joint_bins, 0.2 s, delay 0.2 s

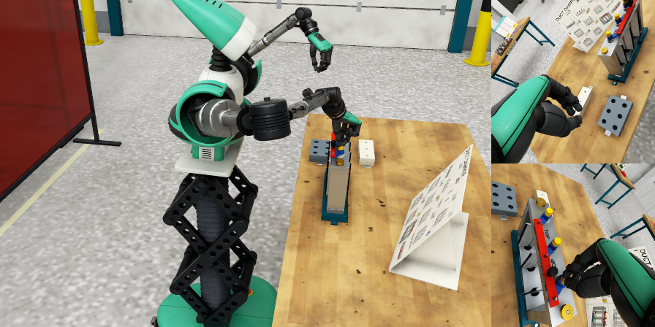R joints 118 46 -109 120 88 -46 29, 417 -21 260, 1 1 -100, 64 77 2, 0, tips 15 40 124, 24 50 125, 6 48 123, -10 40 63, -21 39 57. L joints 146 110 -106 115 106 -96 -21, 314 429 358, -1 0 -100, -82 58 1, 4, tips 15 -38 124, 24 -56 125, 6 -57 125, -10 -41 66, -21 -39 59. Torso joints 345. Base. Camera 359 -1555 1012, -15 86 -49, 99 17 0

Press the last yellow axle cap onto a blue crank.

128 129 128 128 129 128 127 0 128 128 128 128 128 128 128 128 128 128 128 128 128 128 128 128 128 128 128 128 128 128 10 128 128 128 128 128 128 128 128 128 128 128 128 128 128 128 128 128 128 128
